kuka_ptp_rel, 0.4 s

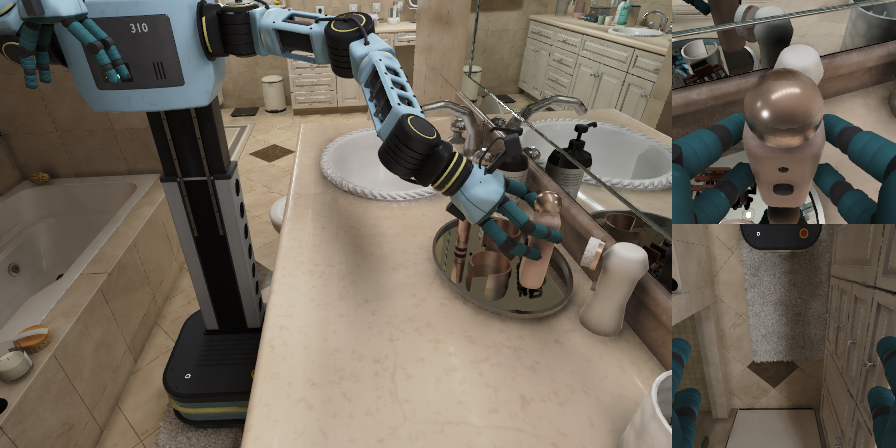R joints 153 8 -119 97 -28 77 154, 346 16 1288, 0 0 -100, 0 100 0, 112, tips 19 -66 131, 19 66 131, -19 66 131, -19 -66 131. L joints 86 62 -107 56 -145 58 3, 566 709 1091, 30 81 -51, 94 -34 0, 38, tips 19 27 130, 19 -27 131, -19 -27 131, -19 27 131. Torso joints 821. Camera 1031 431 1420, -84 -1 -54, 1 100 -5

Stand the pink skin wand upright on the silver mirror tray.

L: PTP_REL {A1 -0.03, A2 -0.02, A3 0.03, A4 -0.06, A5 0.01, A6 -0.03, A7 -0.02}
L: GRIP(23.4)
